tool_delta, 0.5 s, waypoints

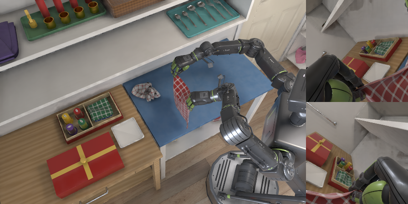R 85 1117 898, -47 86 -18, -81 -51 -31, 0, tips 14 42 125, 22 51 126, 4 49 125, -13 47 122, -27 49 109. L 153 1122 705, -38 93 1, 92 38 -3, 0, tips 15 -39 125, 21 -52 126, 4 -47 125, -13 -47 122, -27 -49 109. Base. Camera 2206, -3 84 54, 100 4 0

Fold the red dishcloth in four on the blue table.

R500500500499500500500t502513496i499492497m500496498r500500500l500500500 L499499500t501486495i499510496m500504498r500500500l499499500 B486421586
